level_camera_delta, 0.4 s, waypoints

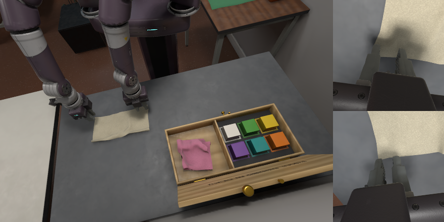R -412 641 327, 0 100 0, 16 0 -99, 16. L -186 659 373, 1 100 0, -98 1 -20, 28. Base. Camera 1475, -9 88 46, 99 10 0

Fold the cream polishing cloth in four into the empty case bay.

R465446566501511500516 L457489471500503500513 B500500500
